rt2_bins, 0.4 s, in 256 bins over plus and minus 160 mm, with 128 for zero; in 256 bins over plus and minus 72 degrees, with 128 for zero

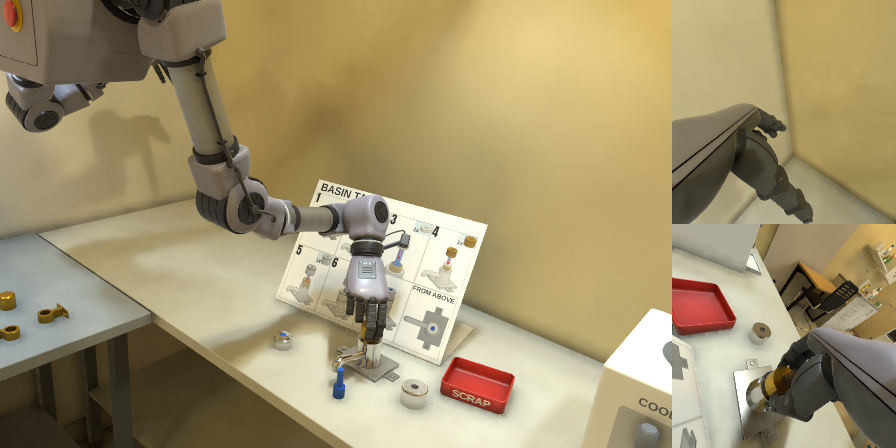R 390 -354 81, 0 0 -100, -71 -71 0, 32, tips 15 24 124, 23 72 125, 5 71 125, -11 40 64, -27 38 58. L 536 446 426, 46 -18 -87, -52 -85 -10, 96, tips 15 12 123, 26 -105 124, 5 -106 125, -16 -106 122, -40 -102 103. Base. Camera -436 -921 671, 72 59 -36, 66 -75 8

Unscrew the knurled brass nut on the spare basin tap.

0 128 128 127 128 128 162 210 128 131 127 128 127 128 128 126 128 128 128 125 128 128 126 128 128 128 128 128 128 0 128 128 128 128 128 128 128 128 128 128 128 128 128 128 128 128 128 128
